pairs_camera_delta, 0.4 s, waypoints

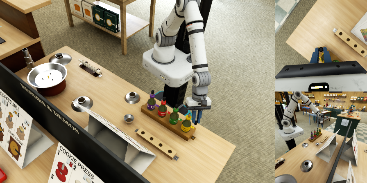R 290 144 1131, 0 90 43, -100 4 -7, 14. Camera 1086, 2 -70 -72

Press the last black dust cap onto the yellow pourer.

position x=-20 y=-56 z=+17 rotation rx=+0.3 ry=-4.1 rz=-4.2 grip=-14
